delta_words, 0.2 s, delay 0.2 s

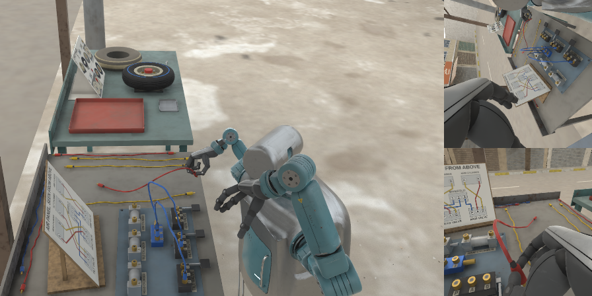R -38 1154 1800, -19 76 -63, -93 7 37, 2, tips 19 35 106, 18 58 108, 7 46 63. L 72 761 1000, -52 81 -27, 39 -6 -92, 96, tips 15 12 123, 21 -106 124, 4 -106 125. Base. Camera 2153, 3 49 87, 100 -7 0

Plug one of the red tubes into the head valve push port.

R left 26 up 39 near 82 tipnear 8 ccw 15 tipleft 4 close 2t501517491i504483489m500500500 L right 0 B500500500
